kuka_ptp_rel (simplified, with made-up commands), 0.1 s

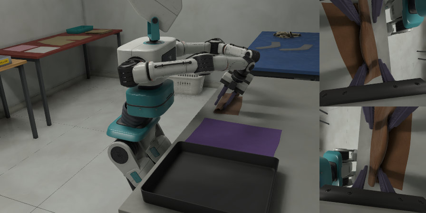R joints 97 -16 -110 50 -45 89 -25, 372 128 26, -46 4 -89, 88 -7 -46, 37. L joints 83 48 -84 92 103 -111 -47, 386 272 26, -45 3 -89, -89 7 45, 40. Torso joints 305. Base. Camera 638 -1414 661, -34 86 -38, 94 35 -4

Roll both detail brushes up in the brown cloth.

R: PTP_REL {A1 0.89, A2 0.18, A3 0.53, A4 -0.01, A5 0.43, A6 0.80, A7 0.13}
R: GRIP(47.9)
L: PTP_REL {A1 2.43, A2 -0.16, A3 -1.78, A4 -0.28, A5 1.61, A6 -0.04, A7 -0.12}
L: GRIP(43.9)
SET_torso({t1 -8.3})
